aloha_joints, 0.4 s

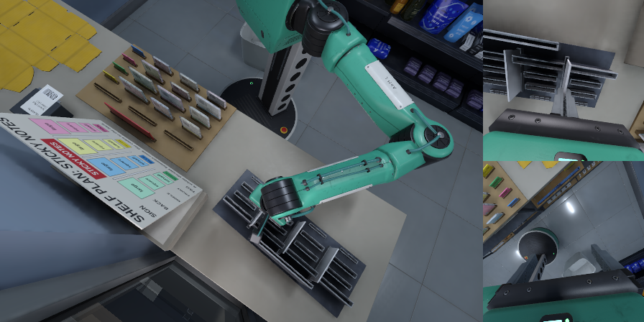R joints 152 82 -117 119 -65 115 -139, 377 -439 340, 0 0 -100, 0 -100 0, 110. L joints 79 92 -79 105 90 -90 32, 446 587 111, 0 0 -100, 33 -94 0, 3. Torso joints 579. Base. Camera 591 595 795, -23 -24 -94, -86 51 8
[1.377, 1.597, -1.378, 1.824, 1.575, -1.571, 0.563, 0.03, 2.647, 1.426, -2.038, 2.074, -1.128, 2.014, -2.427, 1.00, 0.579, 0.000, 0.000, 0.000]

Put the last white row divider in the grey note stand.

[1.361, 1.598, -1.390, 1.825, 1.569, -1.544, 0.564, 0.00, 2.647, 1.426, -2.038, 2.075, -1.128, 2.015, -2.427, 1.00, 0.579, 0.000, 0.000, 0.000]
